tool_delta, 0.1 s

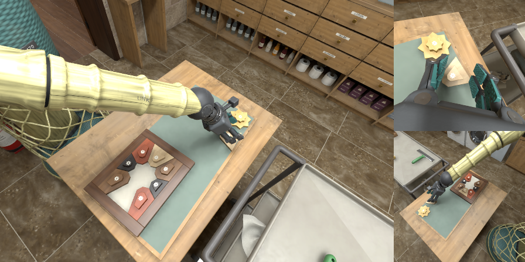R 172 593 370, 60 79 14, 23 0 -97, 59. Camera 676, 6 85 52, 100 -7 0

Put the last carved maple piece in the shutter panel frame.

R497500509502501499500
